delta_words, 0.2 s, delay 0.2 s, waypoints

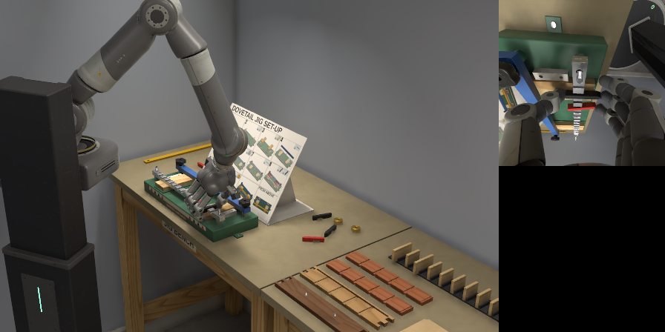R -122 970 1889, -25 91 32, -80 -1 -60, 63, tips 0 -41 176, 30 38 178, 0 45 179, -30 38 178. Base. Camera 1053, 0 40 91, 100 0 0

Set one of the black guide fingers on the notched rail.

R up 2 tipnear 1 ccw 1 tipleft 1 close 15t500502500i500499500m500496500r500500500 B500500500
